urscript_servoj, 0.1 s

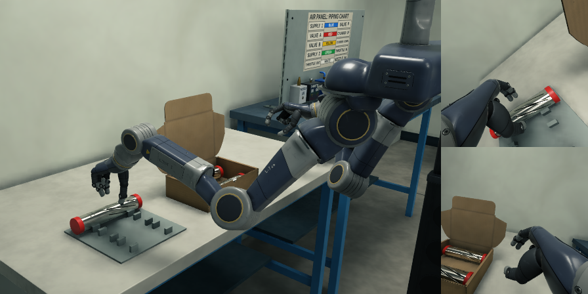R joints -29 28 71 114 38 -89 -25, 514 -232 187, 44 53 -73, 88 -11 46, 46, tips 15 16 124, 23 77 125, 6 77 125, -10 40 66, -22 39 59. L joints 38 50 -35 65 31 -65 -6, 660 355 81, 9 -1 -100, -100 0 -9, 54, tips 15 -12 124, 24 -81 125, 6 -81 125, -10 -40 66, -22 -40 59. Torso joints 542. Base. Camera -277 1097 610, 58 -75 -31, -78 -62 4
servoj([-0.5085, 0.4939, 1.2367, 1.9855, 0.6565, -1.5487, -0.4442]) # right
rq_move(133) # right
set_thumb([0.015, 0.016, 0.124]) # right
set_index([0.023, 0.077, 0.125]) # right
set_middle([0.006, 0.077, 0.125]) # right
set_ring([-0.010, 0.040, 0.066]) # right
set_little([-0.022, 0.039, 0.059]) # right
servoj([0.6641, 0.8640, -0.6062, 1.1306, 0.5456, -1.1304, -0.0994]) # left
rq_move(112) # left
set_thumb([0.015, -0.012, 0.124]) # left
set_index([0.024, -0.081, 0.125]) # left
set_middle([0.006, -0.081, 0.125]) # left
set_ring([-0.010, -0.040, 0.066]) # left
set_little([-0.022, -0.040, 0.059]) # left
set_torso([0.542])
set_base([0.000, 0.000, 0.0000])

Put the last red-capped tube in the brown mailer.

servoj([-0.5079, 0.4939, 1.2369, 1.9861, 0.6571, -1.5497, -0.4440]) # right
rq_move(132) # right
set_index([0.023, 0.078, 0.125]) # right
set_little([-0.021, 0.039, 0.059]) # right
servoj([0.6639, 0.8867, -0.5905, 1.0572, 0.5744, -1.0794, -0.1522]) # left
rq_move(111) # left
set_thumb([0.015, -0.013, 0.124]) # left
set_ring([-0.010, -0.040, 0.065]) # left
